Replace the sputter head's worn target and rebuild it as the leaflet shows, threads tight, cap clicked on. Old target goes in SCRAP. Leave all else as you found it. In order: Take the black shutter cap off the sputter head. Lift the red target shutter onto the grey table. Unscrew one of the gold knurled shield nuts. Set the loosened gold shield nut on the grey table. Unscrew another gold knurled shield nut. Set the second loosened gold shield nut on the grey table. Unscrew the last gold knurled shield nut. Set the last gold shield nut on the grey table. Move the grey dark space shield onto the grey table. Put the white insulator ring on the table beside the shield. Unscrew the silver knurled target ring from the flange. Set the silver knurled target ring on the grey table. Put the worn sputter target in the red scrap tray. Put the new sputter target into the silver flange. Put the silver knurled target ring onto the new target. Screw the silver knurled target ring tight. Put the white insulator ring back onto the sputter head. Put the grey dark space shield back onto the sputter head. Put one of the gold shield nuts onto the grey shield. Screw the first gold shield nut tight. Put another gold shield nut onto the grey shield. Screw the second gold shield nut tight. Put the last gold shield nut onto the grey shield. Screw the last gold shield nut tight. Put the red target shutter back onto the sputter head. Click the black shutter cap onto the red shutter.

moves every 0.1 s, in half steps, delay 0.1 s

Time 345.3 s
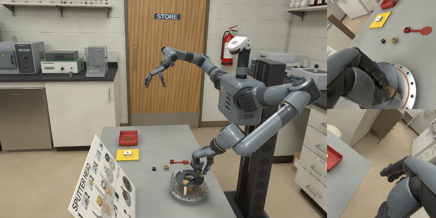C519 R489597653500600501401500489096t517487622i529606623m506607625r482607621e576565718 L544645475501600500591499460006t517464624i524442625m506442624r487460567e640559483

L499510502499470504500
L498512499498498501500
L500514500500512500500
L502512499500534500500
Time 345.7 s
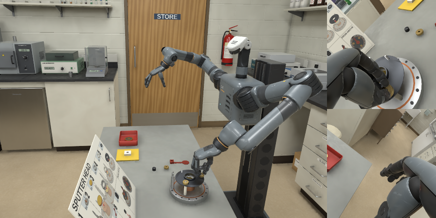C519 R489598654500600501401500489096t517487622i529606623m506607625r482607621e576565718 L543646475500600500600500491005t517464624i524443624m506442624r487460567e642554487

L502512499499556498500
L502512499499580498500i500498500
L502512499499598498500
L501512498499608498500i500498501
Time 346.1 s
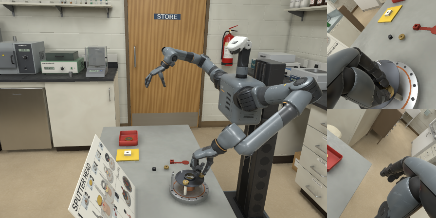C519 R489598654500600500401500489096t517487622i529606623m506607625r482607621e576565718 L543646475499600500589501454005t517464624i524443624m506442624r487460567e640560482

L501510498498610499500i500498501
L501508498498610499500
L502508499496610499500i500497501
L501508498496610499500
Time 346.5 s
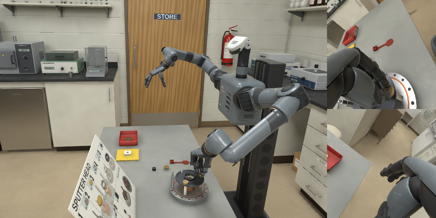C519 R489598654500600501401500489096t517487622i529606623m506607625r482607621e576565718 L543646475499600500529501404005t517464624i524443624m506442624r487460567e623565475

L501510498497608497500
L501510498497608497500i500497501
L500510500498610499500i500496502e438510500
L500510500498610499500e447500504
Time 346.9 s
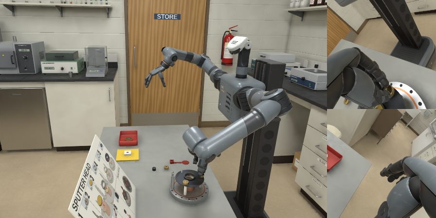C519 R489598654500600501401500489096t517487622i529606623m506607625r482607621e576565718 L543646475500600500451500413005t517464624i524443624m506442624r487460567e607569472

L500512500498608499500
L501512498498608499500
L499514498498610501500i500495501
L499514498498610501500i500495501
